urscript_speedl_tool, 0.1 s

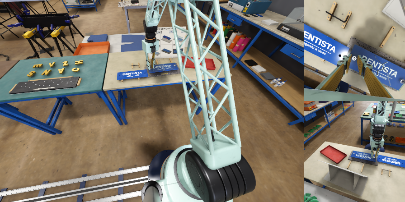R -11 613 856, 0 100 0, 87 0 49, 27. Base. Camera 1565, 0 81 58, 100 0 0

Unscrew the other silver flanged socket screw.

speedl(in_tool([0.000, 0.000, 0.000, 0.00, 0.00, -1.48]), a=5)
rq_move(255)
set_base([0.000, 0.000, 0.00])
